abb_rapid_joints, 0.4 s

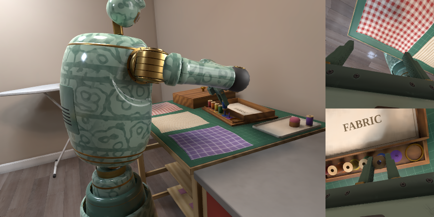R joints 86 25 -79 97 91 -120 129, 592 -127 860, 39 -18 -90, -37 -93 2, 25. L joints 65 79 -37 125 143 -135 94, 397 375 948, 0 0 -100, 0 -100 0, 110. Torso joints 227. Base. Camera -301 -858 1164, 55 79 -26, 80 -59 -8
T_ROB_R: MoveAbsJ [86.5,25.4,-78.6,97.4,90.7,-119.8,129.2], vmax, fine, tool0;
T_ROB_R: g_MoveTo 25.1;
T_ROB_L: MoveAbsJ [64.8,78.8,-37.4,125.2,143.1,-134.8,93.8], vmax, fine, tool0;
T_ROB_L: g_MoveTo 110.0;
Set_torso [227.4];
Set_base [0.0,0.0,0.0];

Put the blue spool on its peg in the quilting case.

T_ROB_R: MoveAbsJ [85.3,25.3,-78.9,97.2,88.9,-118.6,128.7], vmax, fine, tool0;
T_ROB_R: g_MoveTo 21.7;
